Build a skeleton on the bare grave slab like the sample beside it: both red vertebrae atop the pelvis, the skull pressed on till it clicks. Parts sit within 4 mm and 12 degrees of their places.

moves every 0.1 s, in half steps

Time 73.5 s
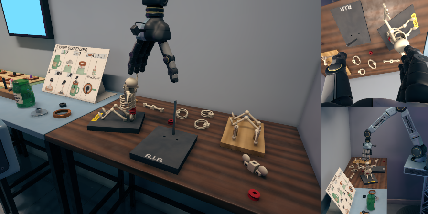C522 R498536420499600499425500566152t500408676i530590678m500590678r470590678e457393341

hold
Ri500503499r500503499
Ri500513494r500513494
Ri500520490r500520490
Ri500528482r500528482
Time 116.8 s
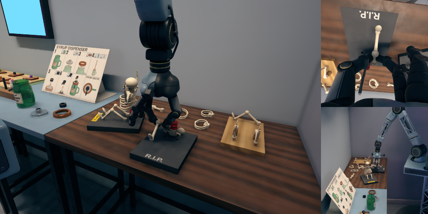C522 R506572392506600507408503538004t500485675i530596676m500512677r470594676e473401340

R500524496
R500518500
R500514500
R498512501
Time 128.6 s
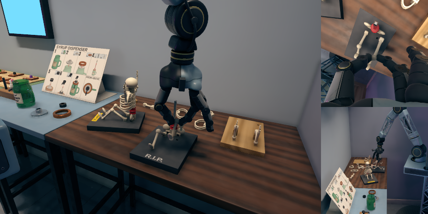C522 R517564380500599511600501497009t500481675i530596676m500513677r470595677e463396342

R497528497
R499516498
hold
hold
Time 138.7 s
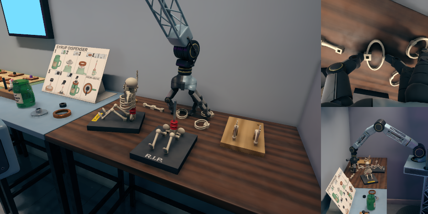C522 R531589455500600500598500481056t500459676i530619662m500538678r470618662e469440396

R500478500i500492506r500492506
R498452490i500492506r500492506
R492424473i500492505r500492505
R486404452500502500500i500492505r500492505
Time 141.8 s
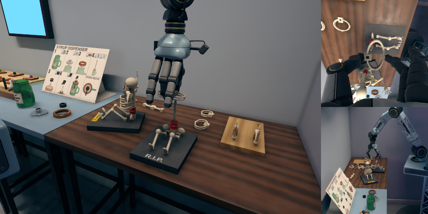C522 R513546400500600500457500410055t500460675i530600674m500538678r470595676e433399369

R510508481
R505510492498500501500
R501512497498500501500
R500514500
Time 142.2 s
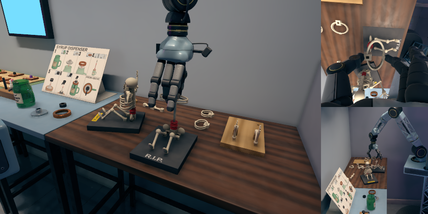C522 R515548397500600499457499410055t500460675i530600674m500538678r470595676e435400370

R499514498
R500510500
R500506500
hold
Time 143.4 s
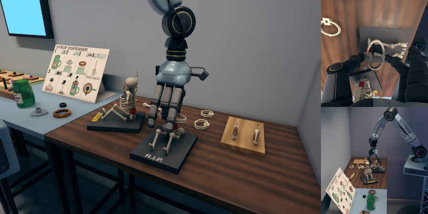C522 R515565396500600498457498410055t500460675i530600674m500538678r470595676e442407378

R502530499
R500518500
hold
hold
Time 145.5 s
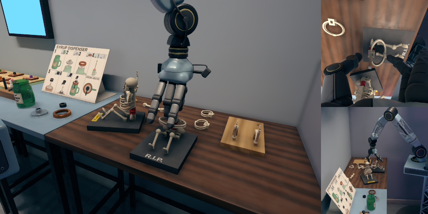C522 R518562399500600499460499408070t500452675i530622659m500546678r470624658e442407378

R536486533500440500500r500501499
R533496530500426500500
R527500526499424498500i500502498
R522502524501422497500
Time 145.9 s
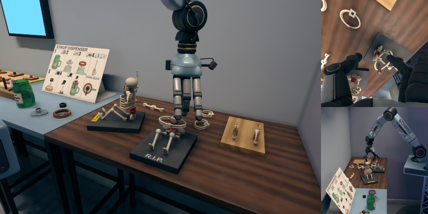C522 R525561406501600498509498400070t500452675i530623659m500546678r470624657e449408376

R521502520502422499500
R522502519500422500500
R520502518500422500500
R516504519500422500500
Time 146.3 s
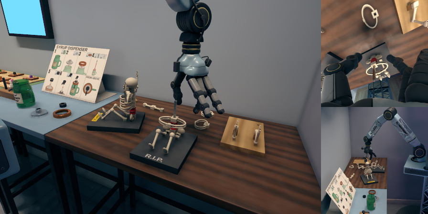C522 R529561409501600499556498417070t500452675i530623659m500546678r470625657e456409373

R517504517502422499500
R519504516502422499500
R517502517500422500500
R517502517500422500500
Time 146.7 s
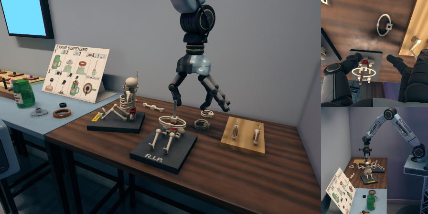C522 R533562413501600500595499468070t500452675i530623659m500546678r470625657e464410369

R517504517500420500500
R517504515500420500500
R517504515500420500500
R517502515500422500500
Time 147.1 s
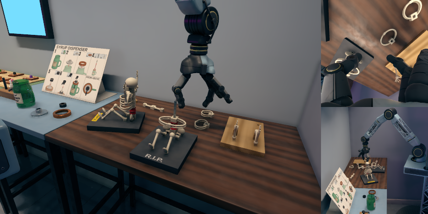C522 R536563417501600500596499526070t500452675i530623659m500546678r470625657e471412365

R517504515500422500500
R517504515500422500500
R517506515500420500500
R517506517500420500500
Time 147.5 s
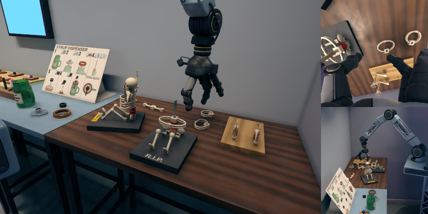C522 R540564420500600501566499575070t500452675i530623659m500546678r470625657e479415361

R517508515500422500500
R515510516499422498500
R515512516499422498500
R517512517500422500500
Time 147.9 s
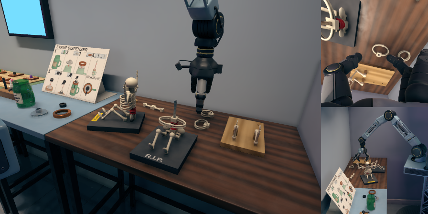C522 R543566423500600500521500598070t500452675i530623659m500546678r470625657e487419358

R517516515500422500500
R517518515500422500500
R514520514499422498500
R514524514499424498500
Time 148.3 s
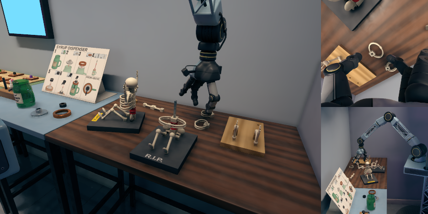C522 R547570427500600500457500591070t500452675i530623659m500546678r470625657e495425355

R511530511500424500500
R510538509500426500500
R509542507502432499500
R504538505502454499500
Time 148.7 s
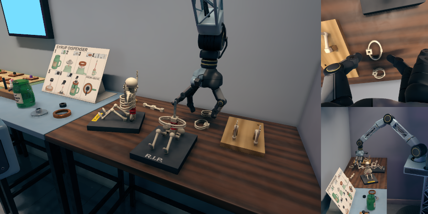C522 R549577429500600500417500556070t500452675i530623659m500546678r470625657e503433353

R501526502502478499500
R500512500
R500504500500498500500
hold
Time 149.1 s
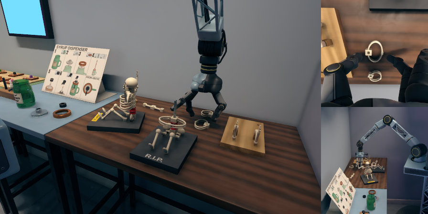C522 R549581429500600500412500547070t500452675i530623659m500546678r470625657e505436352

hold
hold
R500514500t500497500m500503500
R501528502499502498500
R501534502
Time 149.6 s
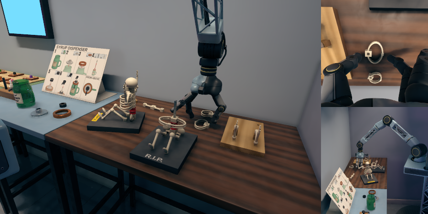C522 R549584429500600500412500547073t500451675i530623659m500547678r470625657e505438354

R501528502
R500520500
R500514500
R498508501
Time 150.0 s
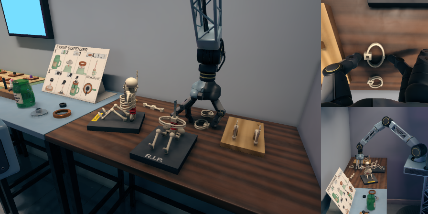C522 R549589429501600500412501547075t500450675i530623659m500548678r470625657e506440355

hold
hold
Rt500502500i500502498m500498500
Rt500505500m500495500
hold
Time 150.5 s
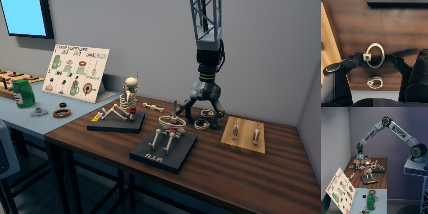C522 R549589429501600500412500547073t500451675i530622659m500547678r470625657e506440355

Rt500505500m500495500
Rt500505500m500495500
Rt500505500m500495500
Rt500505500m500495500
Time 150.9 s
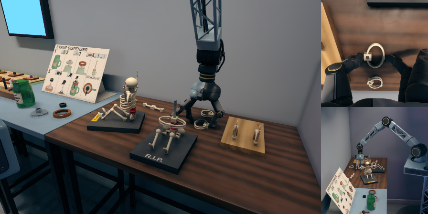C522 R549589429501600500412500547063t500456676i530622660m500543678r470625657e506440355

Rt500505500m500495500
Rt500500501
Rt500507499i500501499m500488498r500497502
Rt500516497i500498502m500474494r500493506
Rt500524493i500494505m500465489r500493506
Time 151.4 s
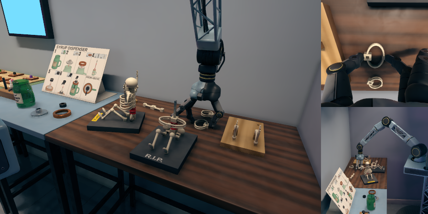C522 R549589429501600500412501547056t500459676i530620661m500539678r470621660e506440355

R500498500i500492506r500492506
R499486498t500525493i500491507m500464489r500492506
R497466497i500493505r500492506
R487436490i500493505r500492505
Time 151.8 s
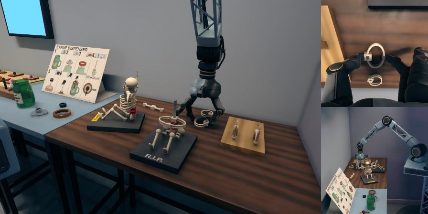C522 R549586429501600500412501547055t500460675i530612668m500539678r470613666e505438354

R478410481500498500500i500496503r500492505
R464396467500492500500i500496502r500492505
R456398459499480503500i500499500r500492505e463422437
R454410458499456503500r500492504e471436432
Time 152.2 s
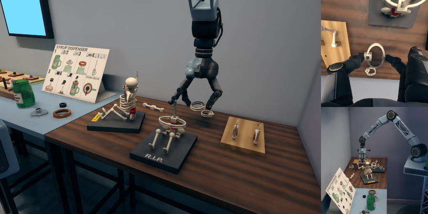C522 R541563422501600500407501538055t500460675i530603673m500539678r470602673e497423345

R457424461498434501500e479450431
R458438465498422501500r500495502
R461448466498420501500r500496502
R464454467498418501500
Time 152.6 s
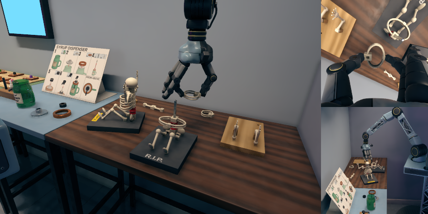C522 R533551415501600501401501483055t500460675i530602674m500539678r470596676e493413331

R463458465498418501500
R458462463498420501500
R454468460497422503500
R450474455496424501500
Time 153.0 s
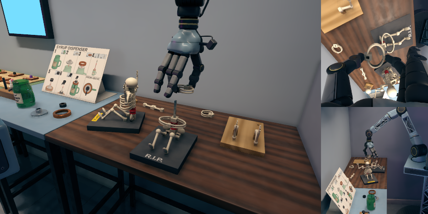C522 R523543407501600500427500431055t500460675i530602674m500539678r470594676e490408319

R450486453498430501500
R458504465501450502500
R475520480499470503500
R491524493499484503500
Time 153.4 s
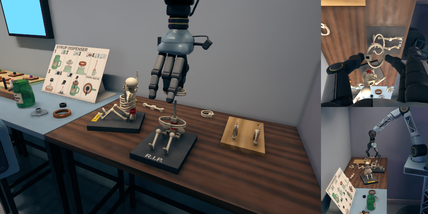C522 R516544401500600500454500411055t500460675i530602674m500539678r470594676e489406311

R497516499
hold
hold
R500500500500500500500
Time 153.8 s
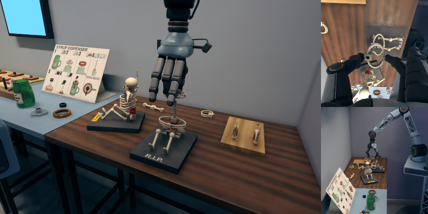C522 R516545401500600500455500411055t500460675i530602674m500539678r470594676e490407311

hold
hold
hold
hold
R499504487e514512480
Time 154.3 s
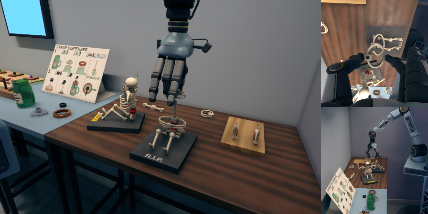C522 R516545400500600500455500411055t500460675i530602674m500539678r470594676e490407311

R497508475499498503500e525520465
R498512477e523518472
R498514490499498503500e515512490
R497516499
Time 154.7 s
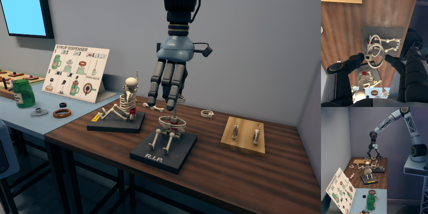C522 R515548397499600499456499410055t500460675i530602674m500539678r470594676e494410306

R500516500
R502512499
R500510500
hold
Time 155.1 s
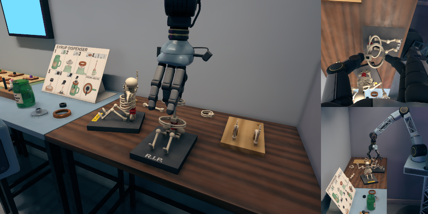C522 R515551397498600499456498410055t500460675i530602674m500539678r470594676e495412307

hold
R500500500
hold
R500504500
R500522500
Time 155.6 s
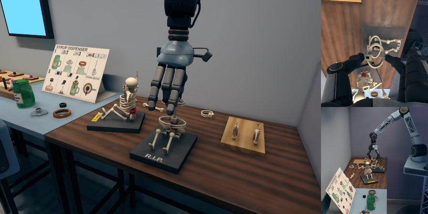C522 R515551397498600499456498410055t500460675i530602674m500539678r470594676e496412307

R500546500
R500560500
R500560500
R499544498
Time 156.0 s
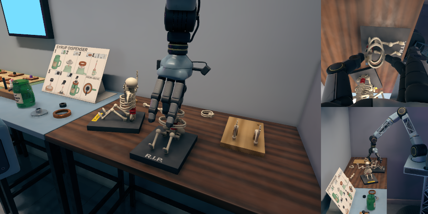C522 R515562397498600499456498410055t500460675i530602674m500539678r470594676e501417311

R499526498
R500510500
hold
hold
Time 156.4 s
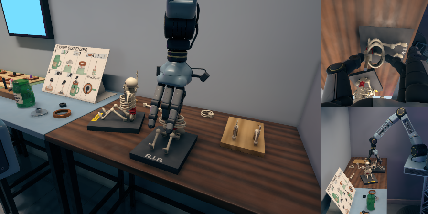C522 R515566397498600499456498410055t500460675i530602674m500539678r470594676e502418313

hold
Rt500512498i500503498m500481496
Rt500501500i500501500m500499500
Rt500499500m500501500
hold
Rt500499500
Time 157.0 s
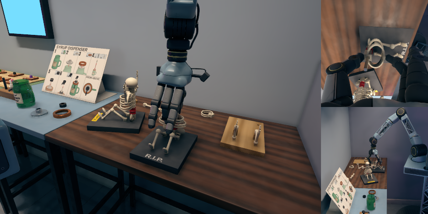C522 R515566397498600499456498410060t500459675i530602674m500542678r470594676e502418313

Rt500498500m500500499r500502499
Rt500494500i500505497m500504500r500507497
Rt500493500i500513491m500506500r500517491
Ri500515489r500519489
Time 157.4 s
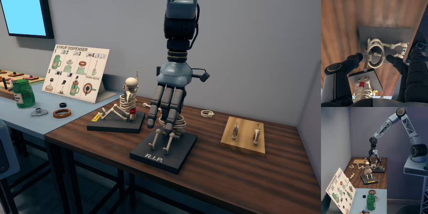C522 R515566396498600499456498410068t500454675i530609670m500545678r470605672e502418313

Rt500497500i500510492m500502500r500516490
R500492500i500511491r500514490
R500480500i500509493m500499500r500511491
R501466513502506499500i500508494
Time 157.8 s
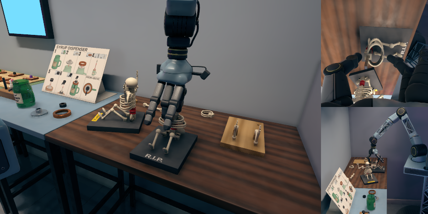C522 R515563397498600499456498410071t500452675i530623659m500546678r470622660e501418312

R504458533503516501500
R509466561501532504500r500502498
R514486591501550504500
R518506611503566503500i500501499
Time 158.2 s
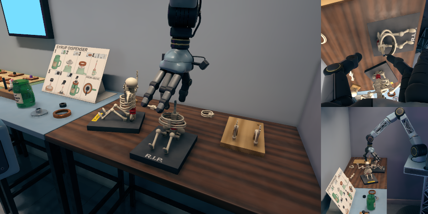C522 R517558408497600501437499422071t500452675i530624658m500546678r470624657e500417319

R517518616505574502500
R526522610507578502500
R538524603509578501500
R556524599508574499500i500502498
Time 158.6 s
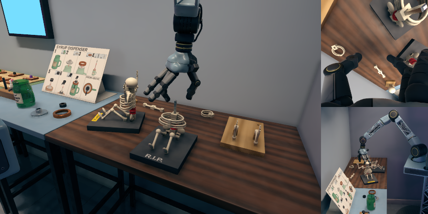C522 R524563434497600507404499474071t500452675i530623658m500546678r470624657e501423338

R575526587508566499500
R592526576506550498500
R606526562504528499500
R609528554504512499500e542582535
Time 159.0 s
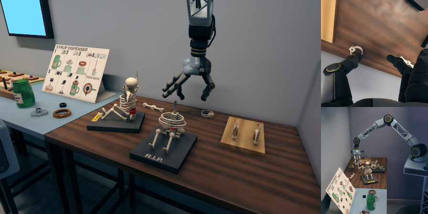C522 R543568450499600509400499504071t500452675i530623659m500546678r470624657e505435351

R605534549e543588533
R588542539e532582533
R562548527501500497500e522568528
R536546514e514550520
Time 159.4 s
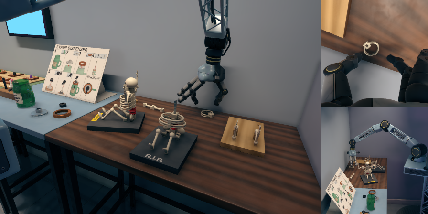C522 R559577457499600510400499506071t500452675i530623659m500546678r470624657e512453358

R517534504e508526510
R506522500e503510503
Re502502499
hold
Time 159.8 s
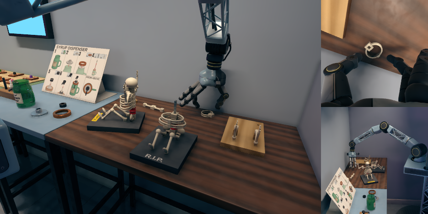C522 R561581458500599510400500505071t500452675i530623659m500546678r470624657e513457360

hold
hold
hold
R502514499m500501500
R502528499500498500500
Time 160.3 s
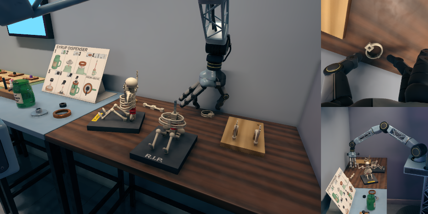C522 R561583457500599510400500505071t500452675i530623659m500546678r470624657e514457360

R502534499
R500528500
R500520500
R500514500
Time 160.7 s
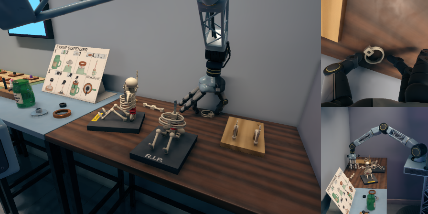C522 R561588457500599510400500504071t500452675i530623659m500547678r470624657e515461361

R500506500
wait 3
Rt500503500i500502498m500497500
Rt500505500m500495500
hold
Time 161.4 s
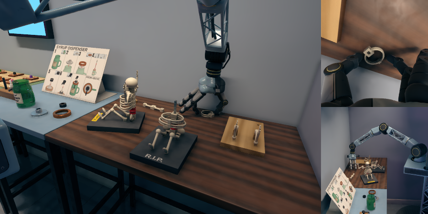C522 R561589457500599510400500505068t500454675i530622659m500545678r470624657e515461361

Rt500505500m500495500
Rt500505500m500495500
hold
Rt500505500m500495500
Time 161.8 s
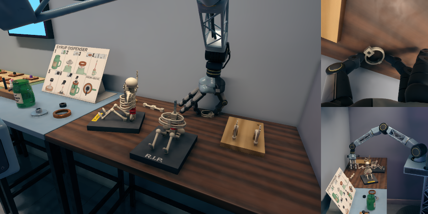C522 R561589457500599510400500505057t500459676i530622660m500539678r470624657e515461361

Rt500505500m500495500
Rt500504499m500494499
Rt500512497i500499500m500481495r500494505
Rt500520495i500496504m500468490r500493506
Rt500522494i500492506m500465489r500493506
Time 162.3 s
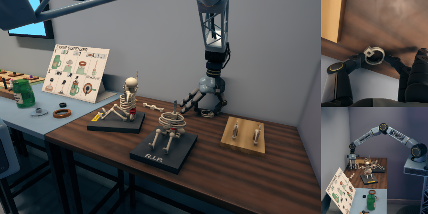C522 R561589457500599510400500505052t500461675i530618663m500536677r470619661e515461361

R500492500499502498500t500524494i500493505m500465489r500492506
R500476500499506498500i500492506r500492506
R494456496500524500500i500492505r500492506
R489436487501550502500i500492505r500492505
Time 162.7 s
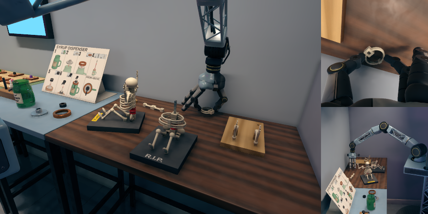C522 R560583457502599510401500517051t500462675i530608670m500537677r470611668e513457361

R483428479500568500500i500496502m500465488r500492505
R476436473500576500500i500495503r500492505
R473452470501580502500i500495503r500492505
R472462468501582502500
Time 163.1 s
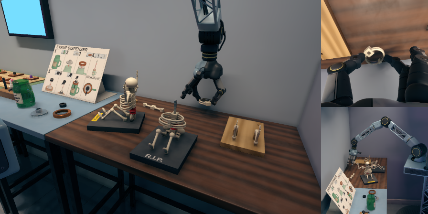C522 R556571452507599509421500561051t500462675i530603673m500537677r470603673e503440361

R472468466500582500500
R472472468500580500500
R472478468499580503500
R474482467499580503500e455464516
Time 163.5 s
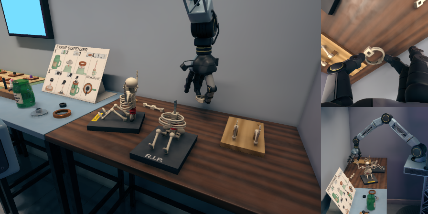C522 R551565445510599504469499595051t500462675i530601674m500537677r470599675e491428364

R474482467498582501500e455468516
R472482468500582500500e453470518
R473482470500582500500
R476484471500580500500
